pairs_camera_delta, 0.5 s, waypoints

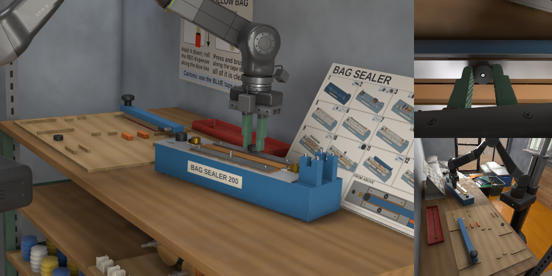R 102 13 1491, -4 97 24, 78 18 -60, 23. Base. Camera 461, 4 -97 -24

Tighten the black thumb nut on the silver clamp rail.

position x=+0 y=+0 z=+0 rotation rx=-0.9 ry=+21.3 rz=+5.3 grip=+15 | base forward=+0 left=+0 turn_left=+0.0
